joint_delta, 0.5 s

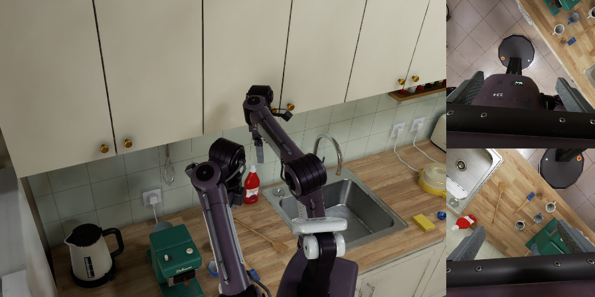R joints 169 -8 133 85 -40 100 90, 321 -475 612, -14 -2 -99, -6 100 -1, 110. L joints 164 7 -118 70 45 115 -77, 305 -35 692, 0 0 -100, 0 -100 0, 110. Torso joints 889. Camera 51 702 1489, 27 -76 -59, -94 -35 2

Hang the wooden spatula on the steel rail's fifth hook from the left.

R513509546619556354397500 L501501500502501500500500
